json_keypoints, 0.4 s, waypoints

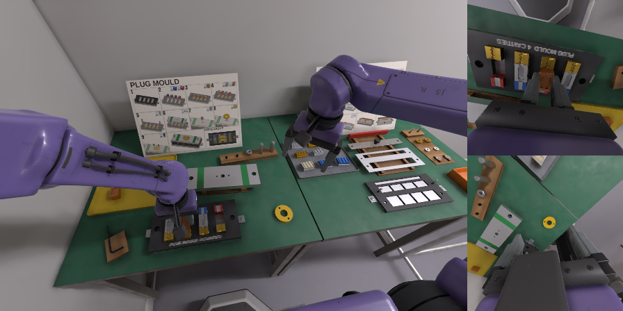R 420 -255 220, 0 0 -100, -65 -76 0, 94. L 373 89 65, 0 0 -100, 1 100 0, 26. Base. Camera 128 -13 597, 66 -11 -74, -17 -99 0
{"right": {"points": [419.5, -254.6, 340.4, 456.7, -211.2, 220.5, 383.1, -298.2, 220.3]}, "left": {"points": [373.0, 88.8, 185.3, 373.4, 111.8, 65.3, 372.9, 66.2, 65.3]}, "base": [0.0, 0.0, 0.000]}

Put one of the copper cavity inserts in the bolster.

{"right": {"points": [419.4, -254.6, 340.6, 456.7, -211.2, 220.8, 383.0, -298.2, 220.5]}, "left": {"points": [373.2, 88.7, 173.0, 373.5, 99.0, 53.0, 373.2, 79.0, 53.0]}, "base": [0.1, 0.0, 0.000]}
